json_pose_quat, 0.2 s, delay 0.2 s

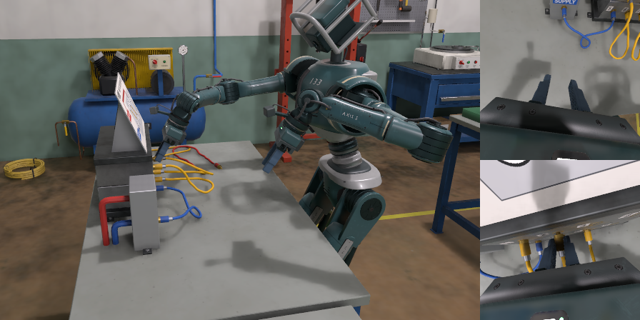R 635 1 992, 50 -1 -87, -1 -100 0, 16. L 359 336 1071, 50 -13 -86, -24 -97 0, 36. Base. Camera 688 1405 1517, -21 -91 -36, -97 23 1
{"right": {"position": [0.635, 0.001, 0.992], "rotation": [0.001, 0.966, -0.006, 0.257], "gripper": 0.016}, "left": {"position": [0.359, 0.336, 1.071], "rotation": [0.034, 0.956, -0.118, 0.266], "gripper": 0.036}, "base": [0.000, 0.000, 0.000]}

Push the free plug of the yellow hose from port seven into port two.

{"right": {"position": [0.655, 0.000, 0.991], "rotation": [-0.002, 0.963, -0.005, 0.270], "gripper": 0.008}, "left": {"position": [0.362, 0.336, 1.070], "rotation": [0.034, 0.957, -0.118, 0.265]}}
